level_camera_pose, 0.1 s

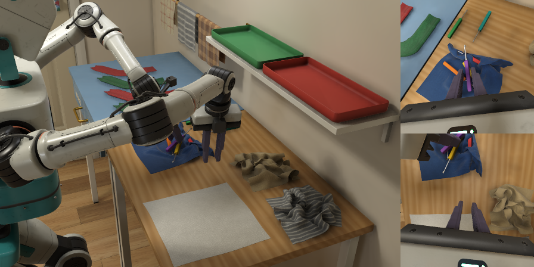R 35 701 1088, -6 98 16, 97 2 23, 25. L -78 735 1255, 27 86 44, 85 0 -52, 22. Base. Camera 1554, 0 50 87, 100 0 0
R509675522494598516597502523025 L481684564527586544585500448022 B500500500

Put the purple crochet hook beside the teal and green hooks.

L481685564527586544586500448022
